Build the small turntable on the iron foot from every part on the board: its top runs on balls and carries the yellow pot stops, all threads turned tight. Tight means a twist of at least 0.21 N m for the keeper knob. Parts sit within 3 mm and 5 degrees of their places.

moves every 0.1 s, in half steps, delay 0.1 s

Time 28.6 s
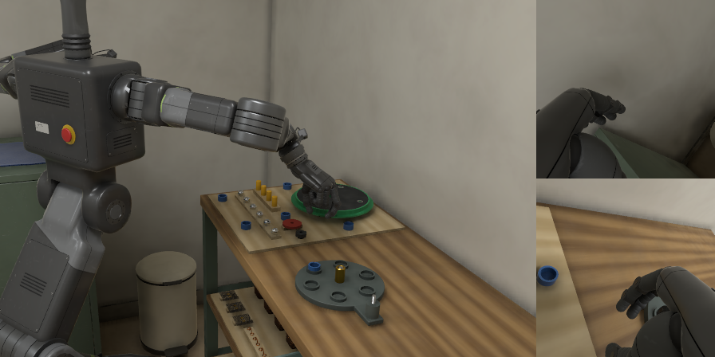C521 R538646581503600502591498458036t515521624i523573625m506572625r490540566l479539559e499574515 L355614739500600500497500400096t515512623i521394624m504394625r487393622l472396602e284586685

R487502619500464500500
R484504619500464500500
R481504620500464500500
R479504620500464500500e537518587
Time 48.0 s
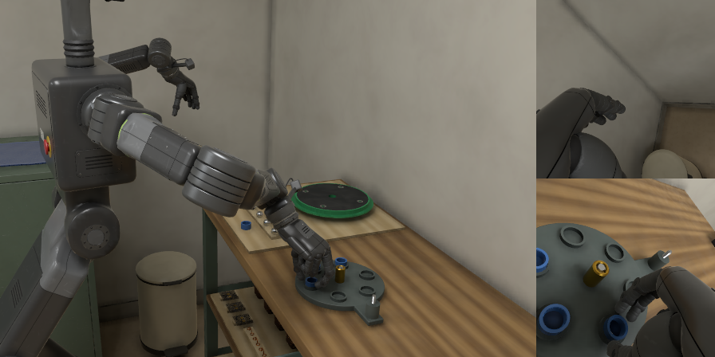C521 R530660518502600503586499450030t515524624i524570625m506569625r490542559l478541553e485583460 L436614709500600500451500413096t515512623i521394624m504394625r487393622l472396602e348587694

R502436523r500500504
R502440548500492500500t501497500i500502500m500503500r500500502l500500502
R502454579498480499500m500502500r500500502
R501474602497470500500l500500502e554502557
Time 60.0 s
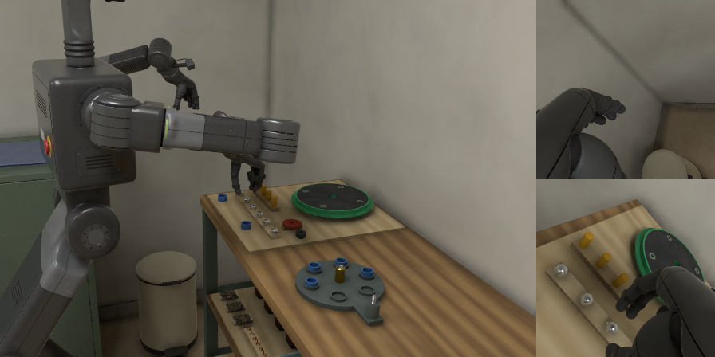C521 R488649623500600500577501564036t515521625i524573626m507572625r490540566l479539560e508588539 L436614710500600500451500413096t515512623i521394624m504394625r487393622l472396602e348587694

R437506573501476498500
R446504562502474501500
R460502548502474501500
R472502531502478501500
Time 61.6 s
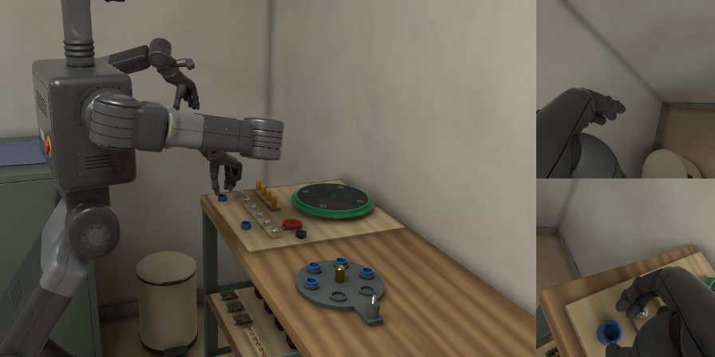C521 R472659642500600500556500583034t515522625i524572626m507571625r490540566l479539560e501594556 L436614710500600500451500413096t515512623i521394624m504394625r487393622l472396602e348587694

R500512497t500505500i500494500m500495500
Rt500502500i499498500m500499500
Rt501506498i499497499m500498499r500500499l500500499
Rt501511497i499495498m499496498r500500497l500500497
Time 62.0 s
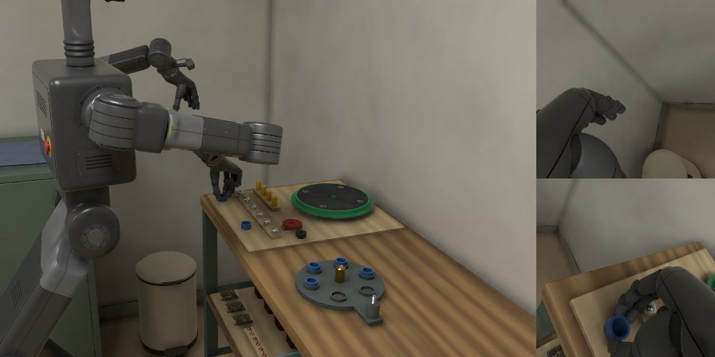C521 R472663642500600500556500583023t515527625i524566626m507565625r490540566l479539560e500596556 L436614710500600500451500413096t515512623i521394624m504394625r487393622l472396602e348587694

Rt501513496i499494498l501500497
Ri499492498m500495498r500500497
Rr500500497l501501497
hold
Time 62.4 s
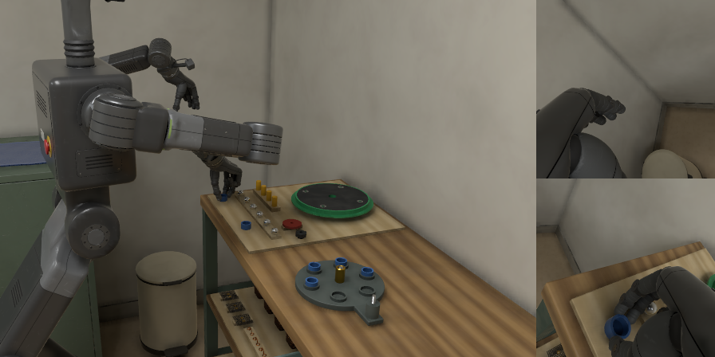C521 R472663642500600500556500583021t515530624i524566625m506565625r490540563l479539557e500596556 L436614710500600500451500413096t515512623i521394624m504394625r487393622l472396602e348587694

Rr500500497l500500498
R501496496r500501497l500500498
hold
hold
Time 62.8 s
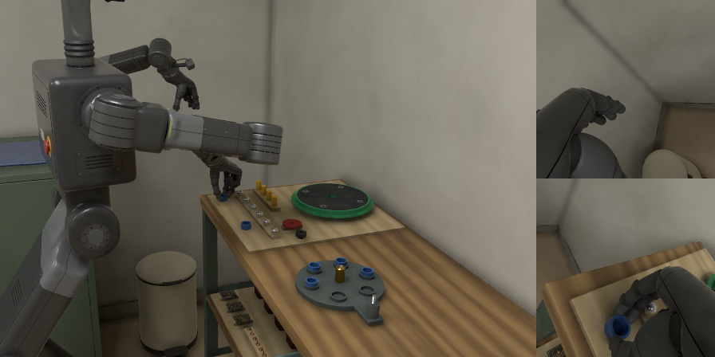C521 R472663642500600500556500583021t515529624i524566625m507565624r490540559l479539554e500596556 L436614710500600500451500413096t515512623i521394624m504394625r487393622l472396602e348587694

Rr500501498l500501498
hold
hold
R500484497r499501499l500501499
R500466497
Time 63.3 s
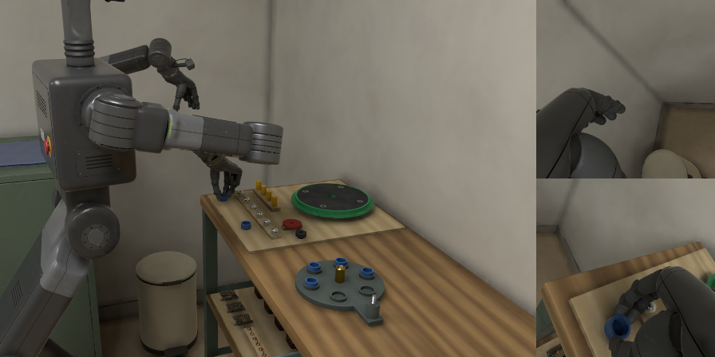C521 R472662642500600500556500583021t515529624i524566625m507565624r490541556l478541551e500596556 L436614710500600500451500413096t515512623i521394624m504394625r487393622l472396602e348587694

R505444491
R512432479
R531436456500506500500
R547452430500518500500
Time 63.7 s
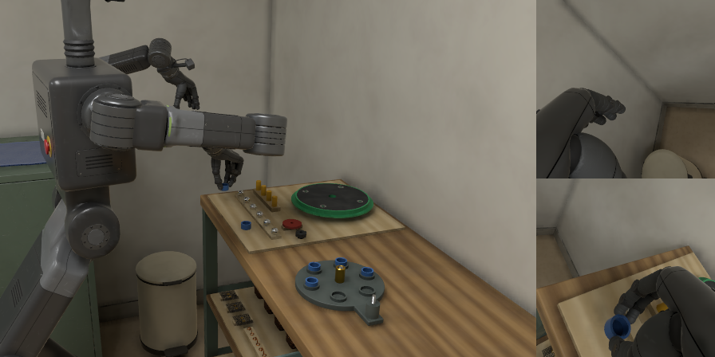C521 R474652640500600501556500583021t515529624i524566625m507565624r490542556l478542551e503590554 L436614710500600500451500413096t515512623i521394624m504394625r487393622l472396602e348587694

R560472412500526500500
R562488406500528500500
R565494406499526502500
R565498406497526500500
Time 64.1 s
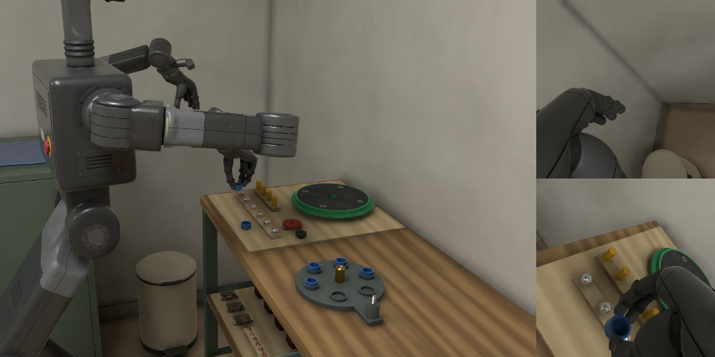C521 R485647623500600501570499572021t515529624i524566625m507565624r490542556l478542551e508585539 L436614710500600500451500413096t515512623i521394624m504394625r487393622l472396602e348587694

R566496404498528499500
R563498405498528499500
R563498405500528500500
R562498403500528500500
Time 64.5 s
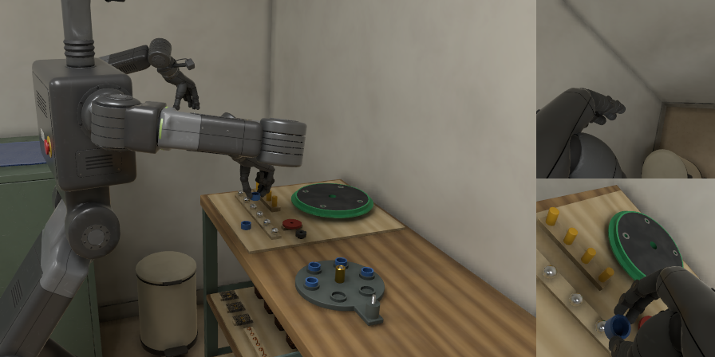C521 R498646604500600500582500557021t515529624i524566625m507565624r490542556l478542551e511584520 L436614710500600500451500413096t515512623i521394624m504394625r487393622l472396602e348587694

R562498400500528500500
R559498401499526502500
R558500402499526502500
R556500401500528500500
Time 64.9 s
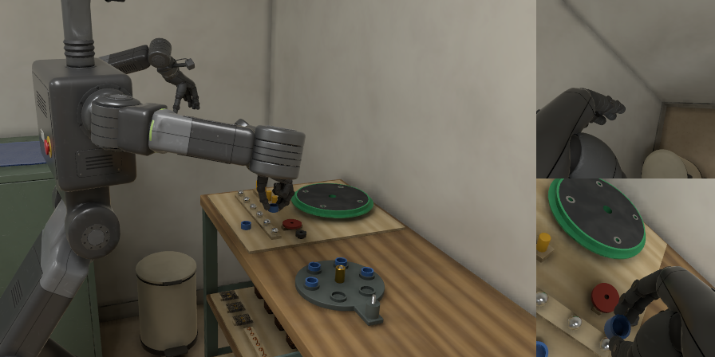C521 R510646584499600500591500541021t515529624i524566625m507565624r490542556l478542551e508583500 L436614710500600500451500413096t515512623i521394624m504394625r487393622l472396602e348587694

R553502398498528499500
R553502396498528499500
R551502397500526500500
R550502396500526500500
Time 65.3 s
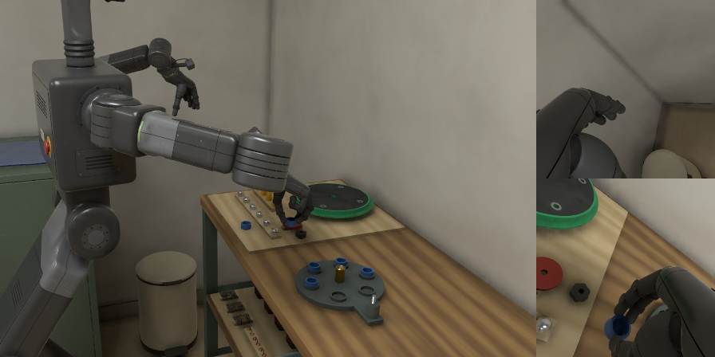C521 R521647564500600500597500522021t515529624i524566625m507565624r490542556l478542551e502582482 L436614710500600500451500413096t515512623i521394624m504394625r487393622l472396602e348587694

R547502396500528500500
R547504396498528499500
R547504393498528499500
R543504395500526500500
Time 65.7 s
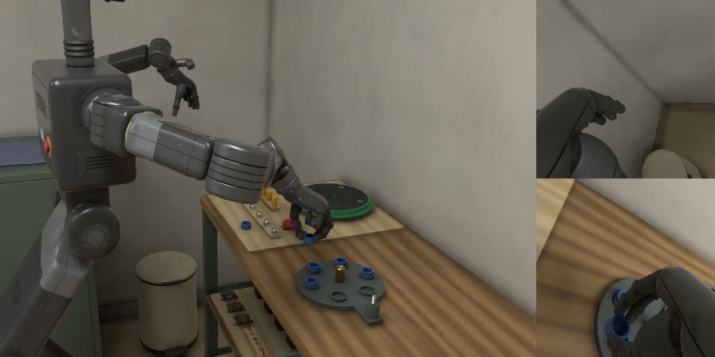C521 R531648543500600500600500504021t515529624i524566625m507565624r490542556l478542551e492581467 L436614709500600500451500413096t515512623i521394624m504394625r487393622l472396602e348587694

R541506394500528500500
R540506395500528500500
R538504404500528500500
R533504413500528500500
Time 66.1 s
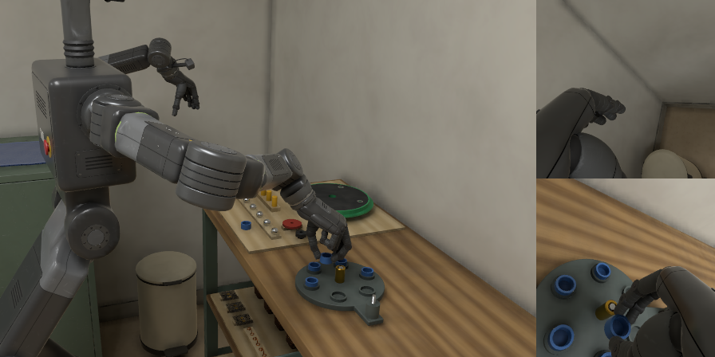C521 R539649522500600500599500484021t515529624i524566625m507565624r490542556l478542551e482579457 L436614709500600500451500413096t515512623i521394624m504394625r487393622l472396602e348587694

R524504434498526499500
R518502450498526499500
R513500472500520500500
R506500487
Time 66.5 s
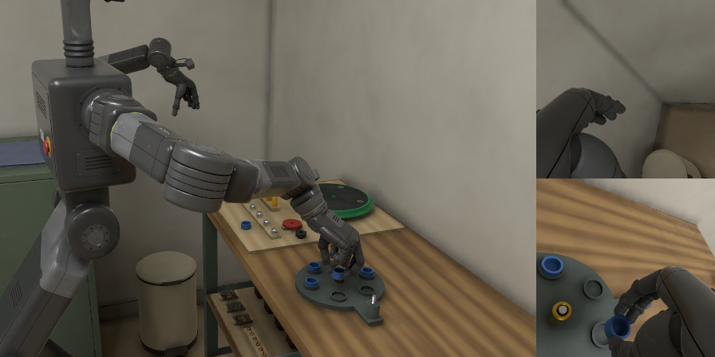C521 R543650508500600500594500466021t515529624i524566625m507565624r490542556l478542551e477579454 L436614709500600500451500413096t515512623i521394624m504394625r487393622l472396602e348587694

hold
hold
R500498503
hold
hold
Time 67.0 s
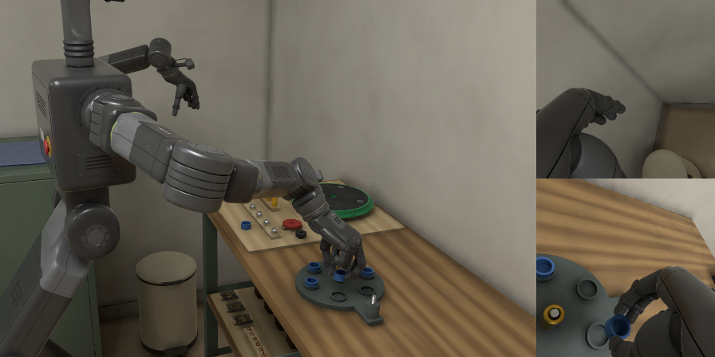C521 R544650508500600500593500464021t515529624i524566625m507565624r490542556l478542551e477579454 L436614709500600500451500413096t515512623i521394624m504394625r487393622l472396602e348587694

R502500504
hold
hold
hold
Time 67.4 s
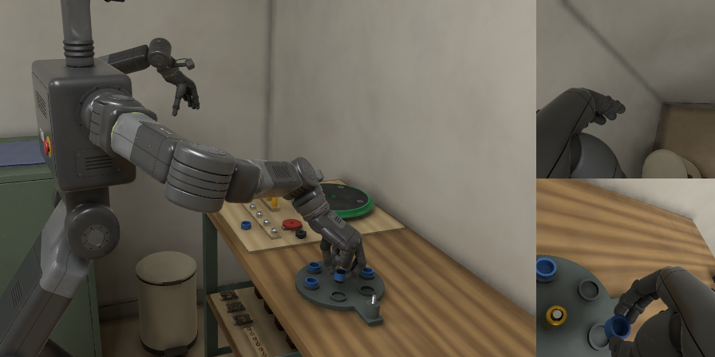C521 R544650508500600500593500464021t515529624i524566625m507565624r490542556l478542551e478579454 L436614709500600500451500413096t515512623i521394624m504394625r487393622l472396602e348587694

R498514499501500498500
R498530499503500497500
R497542497503500497500t502511498i499492498m499496499r500501500
R497542497503500497500
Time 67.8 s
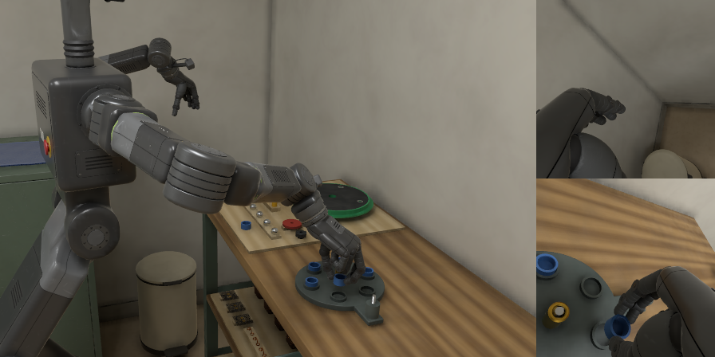C521 R544654508501600501593499464021t515529624i524566625m507565624r490542556l478542551e478579454 L436614709500600500451500413096t515512623i521394624m504394625r487393622l472396602e348587694

R497536497503500497500
R500526500t501509498i499494498m500497499
R500514500t500503499i500498499m500499499
R502506501t500499500i500501500m500501500
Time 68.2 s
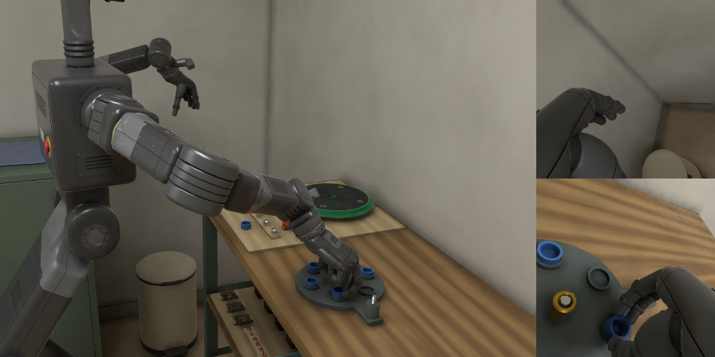C521 R543661508503600503593498464021t515529624i524565625m506564625r490543556l478542551e478580455 L436614709500600500451500413096t515512623i521394624m504394625r487393622l472396602e348587694

Rt500499500i500501500m500502500
Rt500498500i500502500m500502500
Rt500498500i500503500m500503500
Rt500496500i500504500m500503500
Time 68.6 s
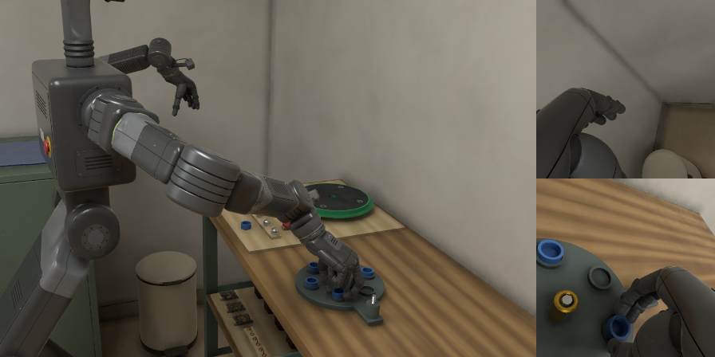C521 R543661508503600503593498464026t515527625i524568625m506567625r490543556l478542551e479581455 L436614709500600500451500413096t515512623i521394624m504394625r487393622l472396602e348587694

Rr500499502l500499501
Rm500502501r500499504l501498505
Rr500497505l500499504
R498498499i499500500r500499506l501499506
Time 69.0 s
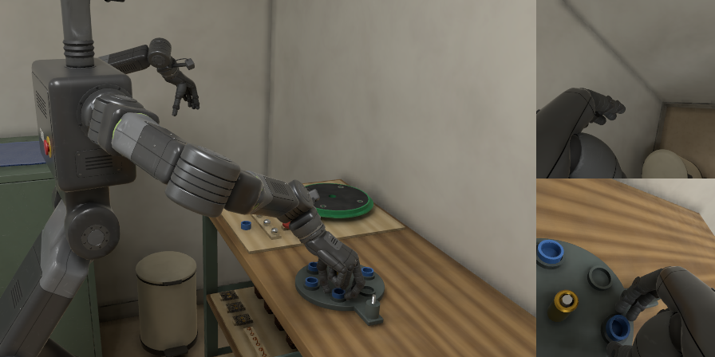C521 R543661508503600503593498464032t514523625i524571625m506570625r490542559l478540554e479581455 L436614709500600500451500413096t515512623i521394624m504394625r487393622l472396602e348587694

hold
Rr500500504l501499504
R500500500l500500502
Rr500500502
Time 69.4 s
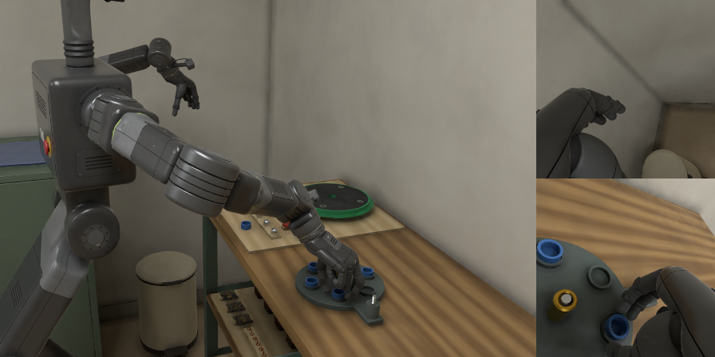C521 R543661508503600503593498464033t514523625i523571625m506570626r490540565l479539559e478580455 L436614709500600500451500413096t515512623i521394624m504394625r487393622l472396602e348587694

Rr500500501
R500492500
R500478500
R500460503
R498446509
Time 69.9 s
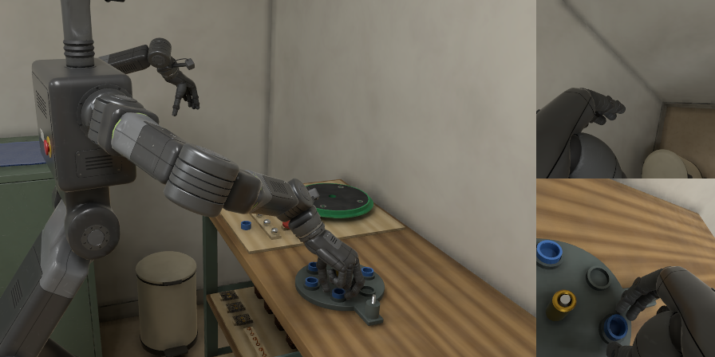C521 R543659508503600503593498464033t514523625i523571625m506570626r490540566l478539559e478580454 L436614709500600500451500413096t515512623i521394624m504394625r487393622l472396602e348587694

R491444526500494500500t501498500i500501500m500502500
R482450550499482502500
R475464570497470500500
R471480582497464500500e526496516
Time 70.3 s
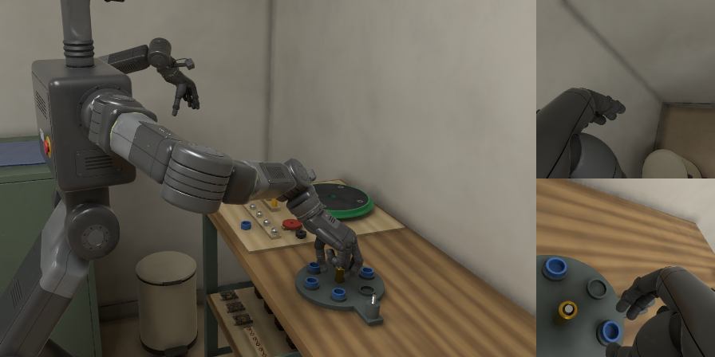C521 R541649512503600503595498469035t515522625i523572625m506572626r490540566l478539559e477579454 L436614709500600500451500413096t515512623i521394624m504394625r487393622l472396602e348587694

R468492588500462500500
R469496591500460500500
R468500588500460500500
R468498588500462500500
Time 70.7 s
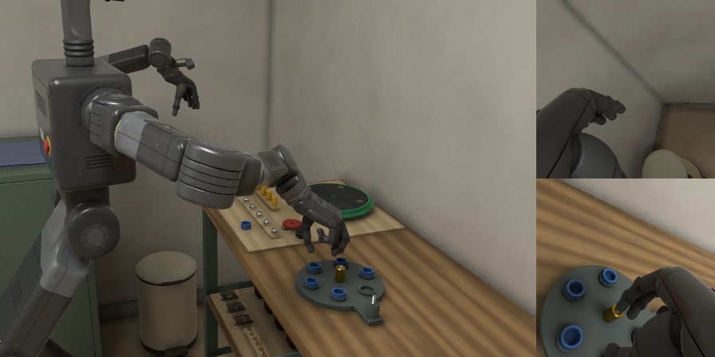C521 R535647530502600502600498495036t515521625i523572625m506572626r490540566l478539559e482579458 L436614709500600500451500413096t515512623i521394624m504394625r487393622l472396602e348587694

R467498587500462500500
R464498587499462502500
R461498585499462502500e538500545
R458500585500462500500
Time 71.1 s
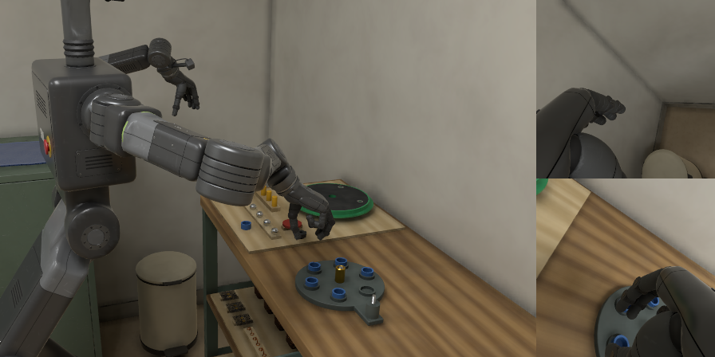C521 R528646547502600502598498522036t515521625i523572625m506572626r490540566l478539559e490580465 L436614709500600500451500413096t515512623i521394624m504394625r487393622l472396602e348587694

R455502582500462500500
R452504580500462500500
R449504577500462500500
R445504576500462500500
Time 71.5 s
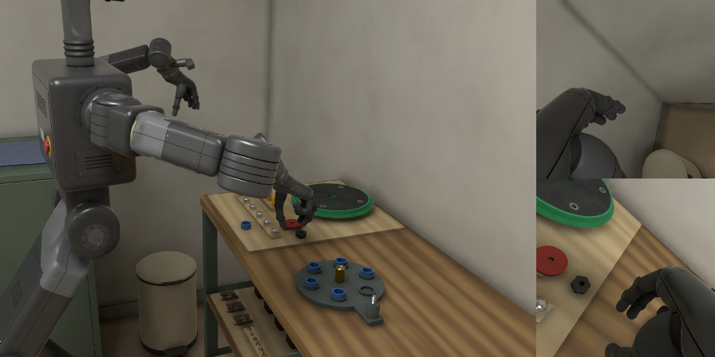C521 R520647564501600501588499547036t515521625i523572625m506572626r490540566l478539559e497581474 L436614710500600500451500413096t515512623i521394624m504394625r487393622l472396602e348587694

R443506572500462500500
R440508570500462500500e528502557
R438510568499462502500
R438508563499462502500
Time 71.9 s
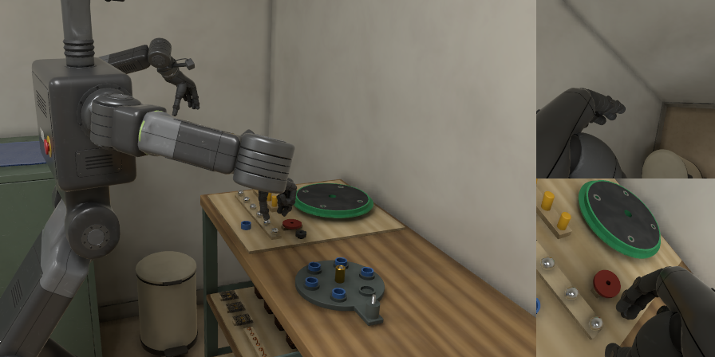C521 R508648580501600501573499568036t515521625i523572625m506572626r490540566l478539559e503583485 L436614710500600500451500413096t515512623i521394624m504394625r487393622l472396602e348587694

R443508554500462500500
R449508543500462500500
R458508535500462500500
R467504527500462500500
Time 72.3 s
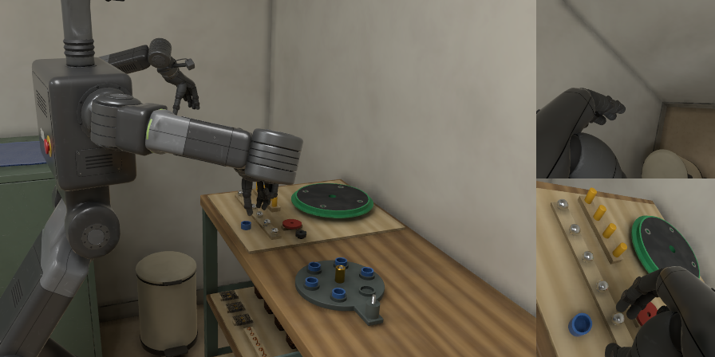C521 R496650591501600500552500585036t515521625i523572625m506572626r490540566l478539559e507584496 L436614710500600500451500413096t515512623i521394624m504394625r487393622l472396602e348586694

R478502518502468501500
hold
hold
hold
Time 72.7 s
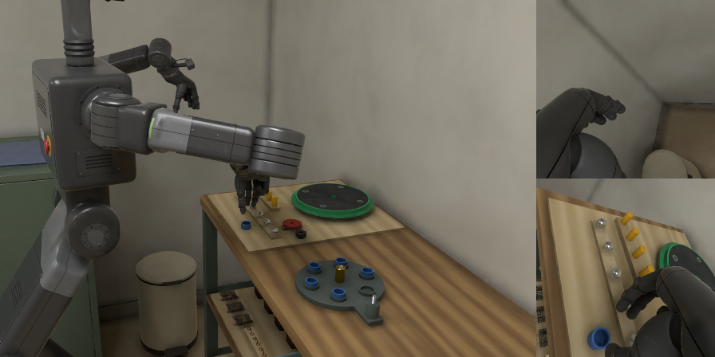C521 R492651596500600500533500594036t515521625i523572625m506572626r490540566l478539559e508583500 L436614710500600500451500413096t515512623i521394624m504394625r487393622l472396602e348586694

hold
hold
R498500496
hold
hold
